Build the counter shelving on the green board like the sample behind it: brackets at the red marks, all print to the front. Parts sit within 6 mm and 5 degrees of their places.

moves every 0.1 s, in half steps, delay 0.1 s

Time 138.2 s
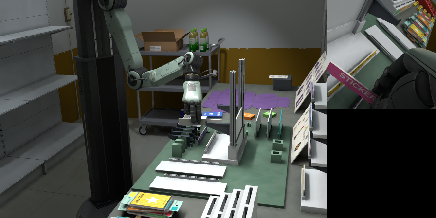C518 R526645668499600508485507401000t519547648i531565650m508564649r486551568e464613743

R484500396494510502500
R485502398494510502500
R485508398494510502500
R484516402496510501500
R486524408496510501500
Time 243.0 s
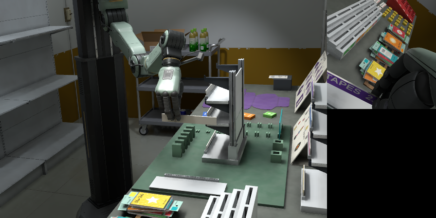C518 R504613586507599509470511405000t519547648i530563650m508565649r486551568e473588682

R500542500e499544503
R500540500e500542500
R500542500e500544500
R500544500e500546500
R500544500e500544500
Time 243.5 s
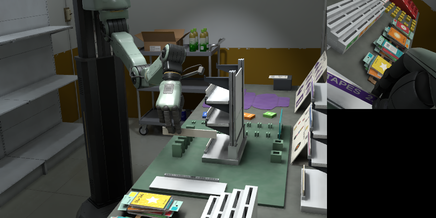C518 R504625586507599509470511405000t519547648i530563650m508565649r486551568e473600682

R500542500e500544500
R500542500e498544501
R500542500e500544500
R500544500e500546500
R500546500e499546503
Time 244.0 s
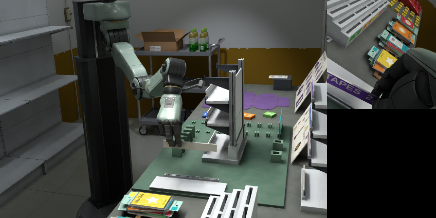C518 R504638586507599509470511405000t519547648i530563650m508565649r486551568e473612682

R500544500e498544501
R500542500e500544500
R500542500e500544500
R501544502e498546501
R500542500e500544500
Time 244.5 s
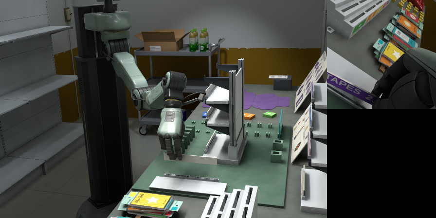C518 R504650586507599509470511405000t519547648i530563650m508565649r486551568e473624682

R500536500e500542500
R500530500e499538498
R500524500e500530500
R500518500e500518500
R500512500e498510501
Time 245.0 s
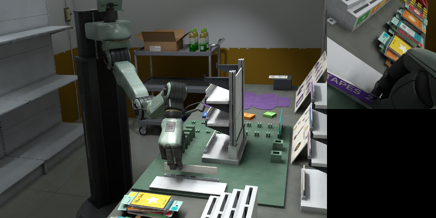C518 R504658586507599509470511405000t519547648i530563650m508565649r486551568e473633682

hold
hold
hold
R501502502496502499500
R499502503491504499500t499511496i499492497m499493496
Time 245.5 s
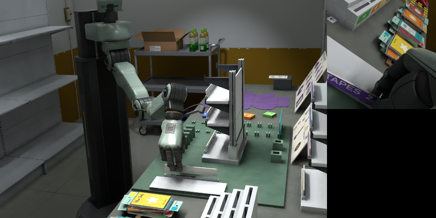C518 R504659586507599508470509405000t519547648i530563650m508565649r486551568e473635683

R501504502491504497500
R501504504492504496500
R501504502493504498500
R501504502491504499500
R501504502491504499500
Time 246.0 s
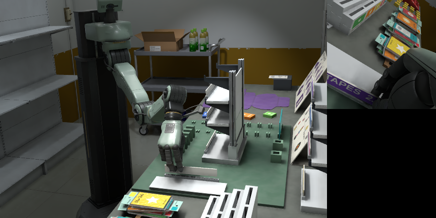C518 R504660586509600499466502406000t519547648i531563650m508565649r486551568e473641686

R501502502491504499500
R501504502491504499500
R501504502491504497500
R501510502
R500514500
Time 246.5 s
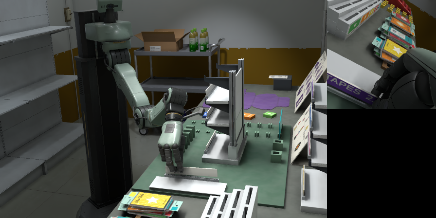C518 R505661586511599491463495407000t519547648i531563650m508565649r486551568e472646689

R499512498501500502500
R500512500501498504500
R502508499502498506500
R502506499502498506500
R502502499
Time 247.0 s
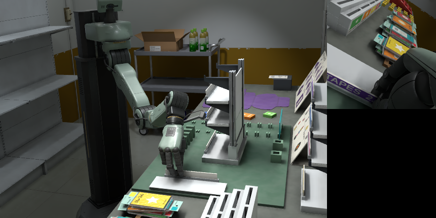C518 R505663586507599492464495407000t519547648i531563650m508565649r486551568e473646689

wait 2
Rt500506498i499496498m500497498
Rt501500500i500499500m500499500
Rt500499500i500501500m500501500
hold
Rt500499500i500501500m500501500
Ri500501500m500501500
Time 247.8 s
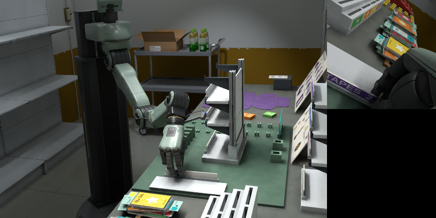C518 R505664586507599492464495407002t519545648i531565650m508567649r486551568e473646689

Rt500495500i500506500m500505500r500500501
Rt500494500i500508499m500506500r500498505
Rt500496500r500499506
Ri500503500r500499507
R500496500r500499506
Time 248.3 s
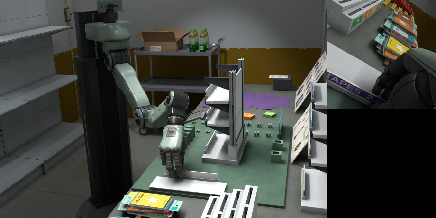C518 R505664586507599492464495407014t519540648i531573650m508573649r486550574e473646689

R500488500r500499505
R500478500r500499503
R500470500
R501468497
R504468494501500502500
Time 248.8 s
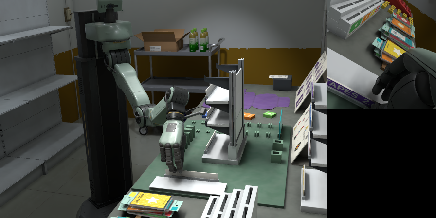C518 R505658585507599492464495407014t519539648i531573650m508573649r486548579e474643688

R508474487503498503500t500496500i500504500m501504500
R513484481506496504500t500492500i500508500m501508500
R515492474506496504500t501489500i500511500m500510500
R516498472506496504500t501489500i500511500m500511501
R516500472506496504500t500489500i500511500m500511501
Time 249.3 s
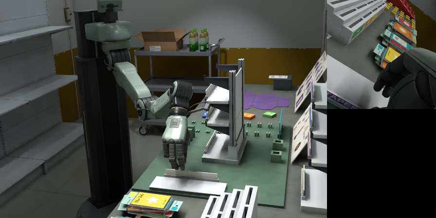C518 R508654580503600498467499406036t520529648i531584650m508584649r486548579e477630682

R516500473504496505500t500489500i500511500m500511500
R514502479503496503500t500489500i500511500m500511500
R513502481t500489500i500511500m500511500
R511500482500498500500t500489500i500511500m500511500
R510500484t500488500i500510500m500511500
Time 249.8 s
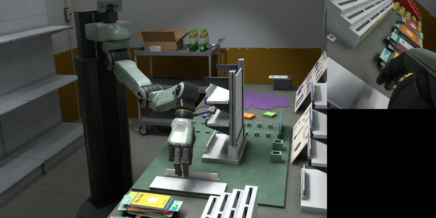C518 R512654574500600501470501405071t519512648i531602650m508602650r486548579e479616678

R507502489t500488500i500510500m500511500
R503506495t500489500i500510500m500510500
R501506497t500490500i500510500m500509500
R500506500t500494500
R500504500
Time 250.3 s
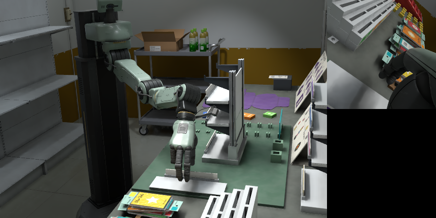C518 R513656572500600501470501404103t519495648i531618650m508617650r486548579e479613678

hold
hold
hold
R500522500
R500546500
R501552502
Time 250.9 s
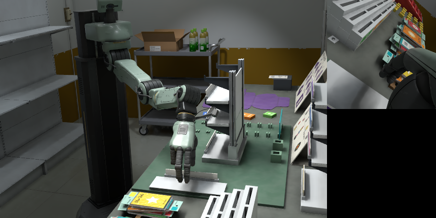C518 R513659572501600501470501404104t519494648i531618650m508618650r486548579e479615678

R500546500
R500532500500500500500
R500520500
R500510500
hold
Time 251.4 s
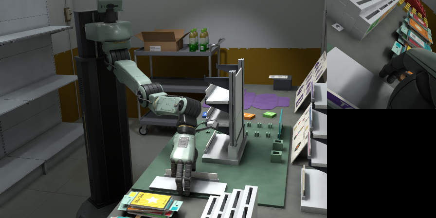C518 R513669572500600501470501405104t519494648i531618650m508618650r486548579e479618679

hold
Rt500502500i499499500m500499500
Rt500506500i499495500m500495500
Rt500509500i500492500m500492500
Rt500510500i500490500m500490500
Rt500501500i500496500m500495500
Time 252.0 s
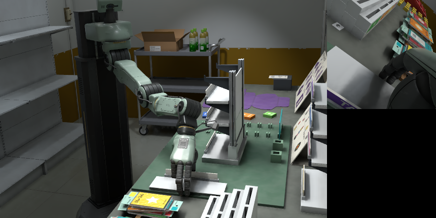C518 R513669572500600501470501405092t519501649i531612650m508612650r486548579e479618679

Rt500505501i500501500m500499500
Rt500513501i500498500m500497499r500500498
Rt501520501i500494501m500494500r500500496
Ri499492501m499492500
Rt501518500i499491501m499490500r500500497
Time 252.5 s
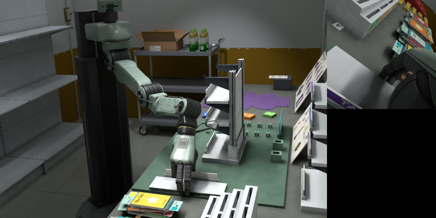C518 R513669572500600501470501405090t519503649i531612650m509612650r486548576e479618679

Rt501517500r500500497
Rr500500497
Rr500501497
Rt500517500r500501497
R501494502
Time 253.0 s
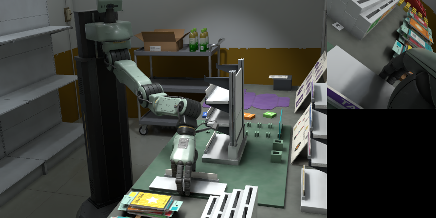C518 R513669572500600501470501405089t520503649i530612650m508611650r486549572e479618679

R501486502m500490499r500501497e500486500
R500476500e500472500
R498468501e500466500
R498462501r500502499e500462500
R500452500e502454499
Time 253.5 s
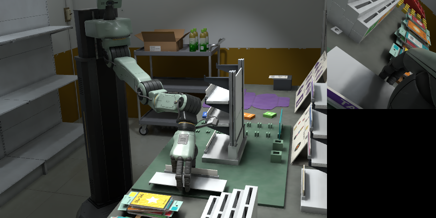C518 R512663572500600501470501405089t520503649i530611650m508611650r486550568e479611679

R500446500e502450499
R501442502e502450499
R501448502e502452499
R500456500e500454500
R500456500e500454500
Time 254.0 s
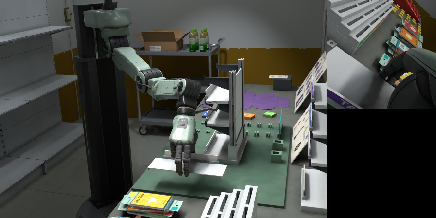C518 R513649572500600501470501405089t520503649i530611650m508611650r486552568e479598679

R500454500e500454500
R500454500e500456500
R498458501e500458500
R498456501e500456500
R500454500e500454500
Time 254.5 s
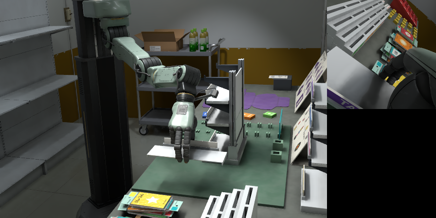C518 R512635572500600501470501405089t520503649i530611650m508611650r486552568e479585679

R501454502e502454499
R501456502e500456500
R500456500t499518500m501491500e500456500
R500456500e500454500
R500454500e500454500
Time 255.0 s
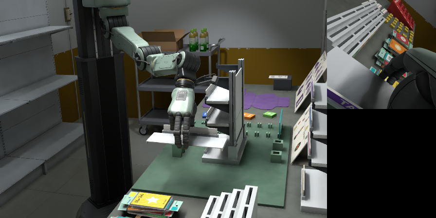C518 R513624572500600501470501405089t519503649i530611650m508611650r486552568e479573679

R500454500e500456500
R501456502e500458500
R501458502e500458500
R500456500e500454500
R498458501e500456500
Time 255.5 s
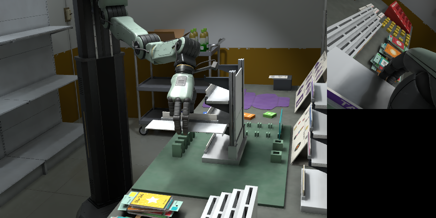C518 R513612572500600501470501405089t518503649i530611650m509611650r486552568e479561679

R498464501e500458500
R500472500e500464500
R500482500t502517500m499490499e500478500
R500490500
hold
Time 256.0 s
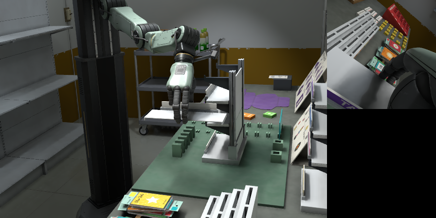C518 R512604572500600501470501405089t519503649i530611650m508611650r486552568e479553679

hold
hold
R496478508500492500500
R494458515500484500500
R494448519500478500500
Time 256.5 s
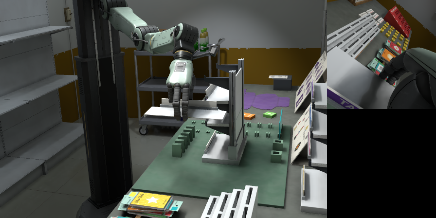C518 R512600574500600501476501403089t520503649i530611650m508611650r486552568e477559680

R494438527500472500500
R494434534502468499500
R502430546502460499500
R513426557503454501500
R525434570503450501500
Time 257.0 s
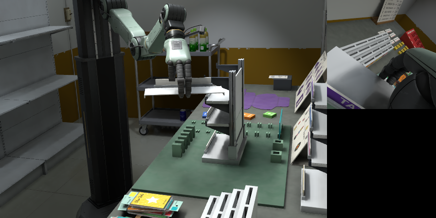C518 R513580587500600501515501401089t520503649i530611650m508611650r486552568e474567682

R537446578502448499500t499518501m500491500
R547462584502450499500
R552474586503452501500
R556486587503454501500
R560492585504456499500
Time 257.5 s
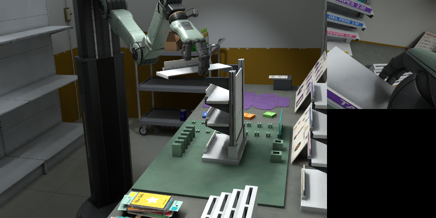C518 R525572607499600500554501416089t518503649i530611650m508611650r486552568e476573686

R562494585504456499500
R560496585502458499500
R561496587502458499500
R560494585503458501500
R552500582503458501500t501517500
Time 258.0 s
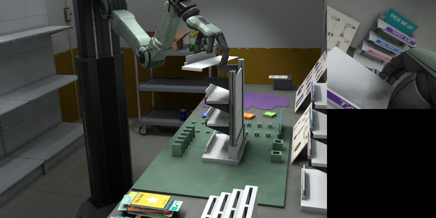C518 R542571631499600500583501445089t518503649i530611650m508611650r486552568e483577692

R541506579502462499500
R522516573504468499500
R504522562502474499500
R502524546502484499500
R509522528
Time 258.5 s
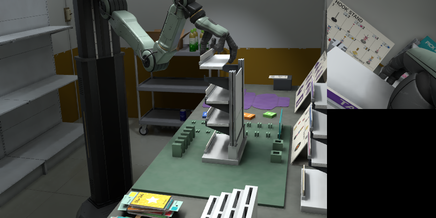C518 R547576649499600499595501469089t519503649i530611650m508611650r486552568e485584698

R513518513
R513510502503500501500
R510504499
hold
hold
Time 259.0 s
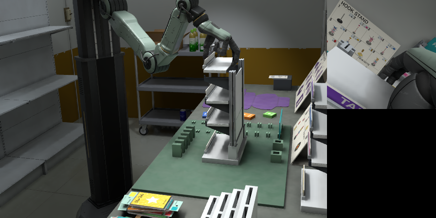C518 R550578650498600501595502470089t519503649i530611650m508611650r486552568e486585700

R504510499
R509520497
R509522497
R508520497499500498500t502517500
R502516499
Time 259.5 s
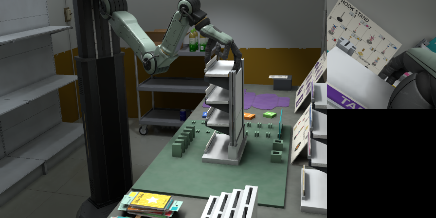C518 R552583650499600501595501470089t519503649i530611650m508611650r486552568e485587701

R500512500499500498500
hold
hold
hold
R499500503t500509500i500496500m500495500
Rt501500500i500501500m500499500
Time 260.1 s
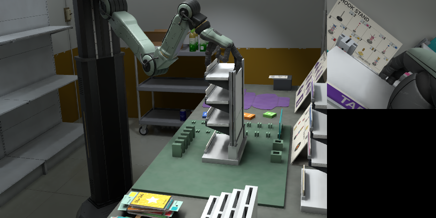C518 R552585650500600501595500470089t520503649i530611650m508611650r486552568e485588702

Rt500499500m500501500
Ri500501500m500501500
Rt499500500i500501500m500501500
Rt500499500m500501500
Ri500502500m500502500
Ri500501500
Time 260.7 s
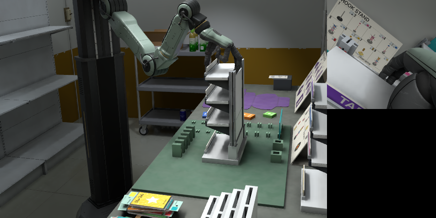C518 R552585650500600501595500470095t520500648i530614650m508613650r486552568e485588702

R500486500t500499500i500499500m500501500r500499502
R498464501t500499500i500499500r500498505
R498442501r500499506
R498428501i500501500r500499507
R504438501t500505500i500497500m500497500r500498508
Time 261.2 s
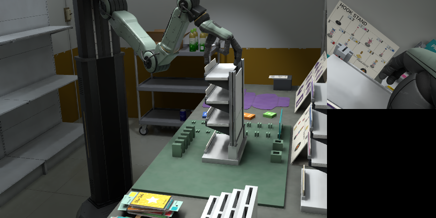C518 R552573650500600501595500470096t520498648i530614650m508614650r486550574e488581698

R518464498t500509500i500493500m500493500
R543490496t500511500i500490500m500490500r500499503
R571510493t499511500i500490500m500489500
R590520493t499511500i500490500m500489500
R599524494t500511500i500490500m500490500
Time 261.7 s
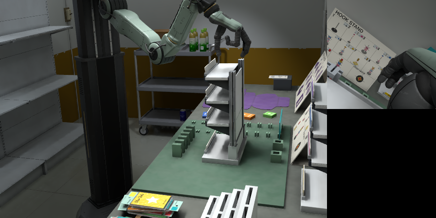C518 R566571649499600501595501470068t519513649i530600650m508600650r486548580e495573698

R601528498t500510500i500489500m500490500
R596534504t500509500i500489500m500489500
R591542514t500509500i500489500m500489500
R583554527t500509500i500489500m500489500
R570564540t500509500i500489500m500489500
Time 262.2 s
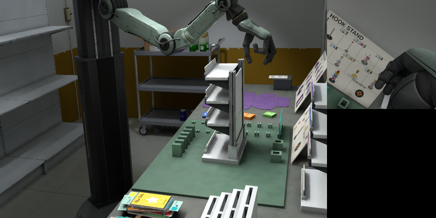C518 R592581651499600502595502470036t519528649i530583650m508583650r486548580e506565704

R559570552t500509500m500489500
R549572558t500509500i500494500m500494500
R543574560499500496500t500503500i500496500m500496500
R541576560t500503500
R541574560i500498499m500498499
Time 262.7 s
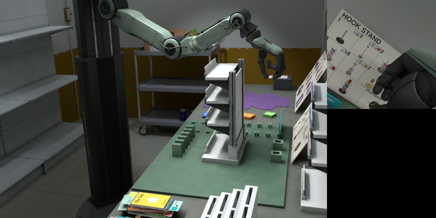C518 R607604668500600501595500470015t519538649i530573650m508572650r486548580e509575716

R541574560t501507498i500496498m500496498r500500498
R539572561t500502500i501500500m500500499r501500500
R538570559i500501501m500501501r500500501
R537564555m500502501r500500501
R533560548
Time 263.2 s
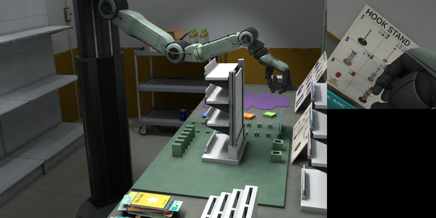C518 R617621683500600501595500470013t520540649i531572650m508572650r487548580e512580726

R526552542
R522542535
R518532528
R514522523
R509516514
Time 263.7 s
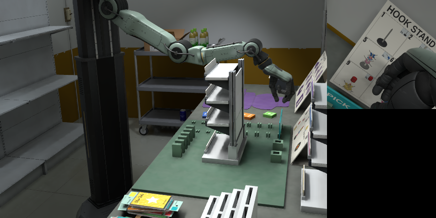C518 R623632692500600501595500470013t520540649i530572650m508572650r487548580e515580731

R504510507
R503504503
hold
R500498500498500501500
hold
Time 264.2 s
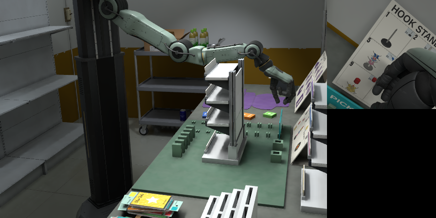C518 R624634693500600500595500470013t520540649i530572650m508572650r487548580e515580732

hold
R498506501
R500518500e498520501
R500534500e500538500
R500542500e498546501
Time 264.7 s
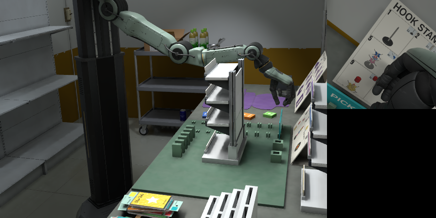C518 R624638693500600500595500470013t520540649i530572650m508572650r487548580e515584732

R499538498e498540501
R499524498e500528500
R500508500e500510500
hold
hold
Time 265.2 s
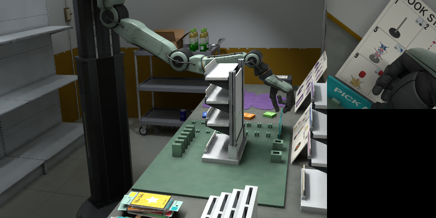C518 R624644693500600500595500470013t520540649i530572650m508572650r487548580e515590732

hold
R500516500
R499532498
R499534498
R500528500
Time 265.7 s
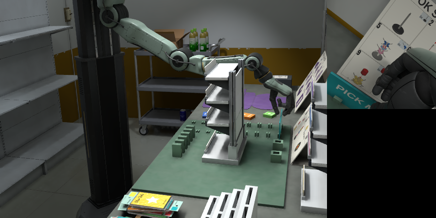C518 R624649693500600500595500470013t520540649i530572650m508572650r487548580e515590732

R500522500
R500516500t500502500i500498500m500498500
R500508500t500505500i500494500m500495500
R500504500t500505500
Rt500505500i500494500m500495500
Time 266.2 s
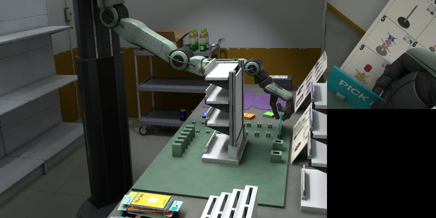C518 R624653693500600500595500470004t520544649i531567650m508568650r487548580e515590732

Rt500505500i500494500m500495500
Rt499500500i500499500m500495500
Rt500506498i499497498m500498499r500500499
Rt501512495i499495497m499497497r500500496
Rt502518494i499493497m499495496
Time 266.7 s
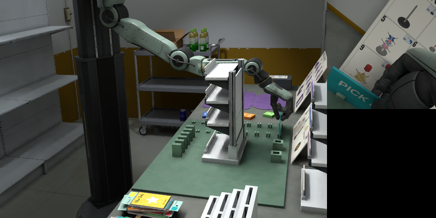C518 R624653693500600500595500470000t520546649i531565650m508565650r487548578e515590732

Rt502515494r500500496
R500494500i498492497r500500497
R500474500t501514495m500494497r500500497
R497450499r500500497
R494428496r500501497
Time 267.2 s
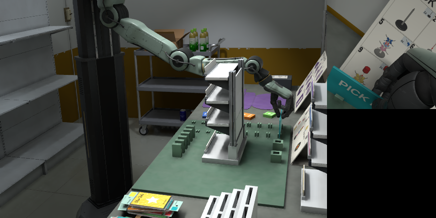C518 R624647693500600500595500470000t520547648i531565650m508565649r487549573e515590732

R491414490
R483406480r500501497
R474406473
R470406466
R469404464r500501498
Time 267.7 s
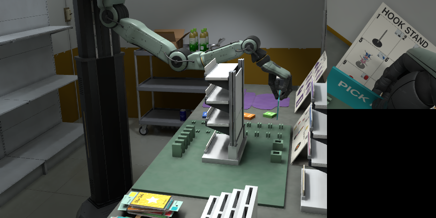C518 R619623687501600499595499470000t520547648i531565650m508565649r487550569e514589728

R470402466
R470402466
R467406465
R465406463
R460410463
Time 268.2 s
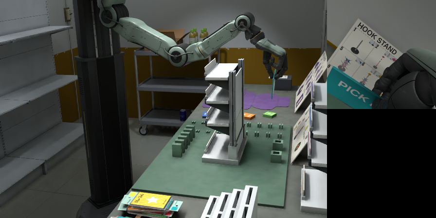C518 R610596678501600500595499470000t520547648i531565650m508565649r487551567e514581720

R456412458
R451418455
R444424453
R439430451
R435434450
